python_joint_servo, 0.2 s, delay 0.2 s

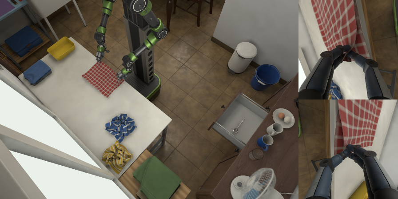R joints -23 -34 97 -1 -58 8, 282 -149 278, 68 19 -71, 69 19 70, 0, tips 0 -2 144, 12 4 147, -12 4 147. L joints -18 -33 96 1 -59 -9, 289 135 278, 63 -32 -71, -63 32 -70, 0, tips 0 4 144, 12 -3 147, -12 -3 147. Torso joints 843. Base. Camera 745 1002 1827, -29 -31 -91, -69 73 -3
right.servo_j([-0.410, -0.593, 1.688, -0.013, -1.016, 0.143])
right.gripper.move(0.000)
right.move_thumb(0.000, -0.002, 0.144)
right.move_index(0.012, 0.004, 0.147)
right.move_middle(-0.012, 0.004, 0.147)
left.servo_j([-0.314, -0.568, 1.679, 0.017, -1.028, -0.166])
left.gripper.move(0.000)
left.move_thumb(0.000, 0.004, 0.144)
left.move_index(0.012, -0.003, 0.147)
left.move_middle(-0.012, -0.003, 0.147)
torso.move(0.843)
base.move(0.000, 0.000, 0.000)

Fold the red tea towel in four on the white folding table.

right.servo_j([-0.405, -0.590, 1.684, -0.012, -1.014, 0.138])
right.move_thumb(0.000, 0.023, 0.129)
right.move_index(0.012, -0.018, 0.135)
right.move_middle(-0.012, -0.017, 0.135)
left.servo_j([-0.315, -0.563, 1.672, 0.017, -1.027, -0.165])
left.move_thumb(0.000, -0.021, 0.129)
left.move_index(0.012, 0.018, 0.135)
left.move_middle(-0.012, 0.019, 0.135)
